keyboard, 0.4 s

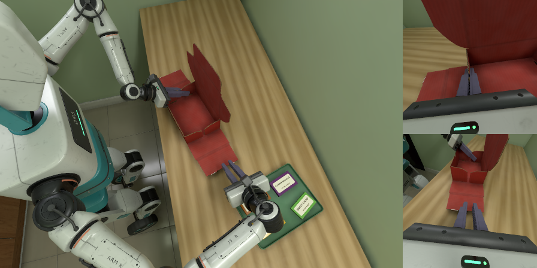R 71 750 217, -32 63 71, 91 -1 42, 16. L -97 792 573, 75 55 38, 46 -3 -89, 2. Base. Camera 1685, -3 91 42, 100 3 0

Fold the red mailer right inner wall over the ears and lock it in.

R> d14 f51 s14 i3 e3 j2 L> a4 r5 s1 k1 l1 x2
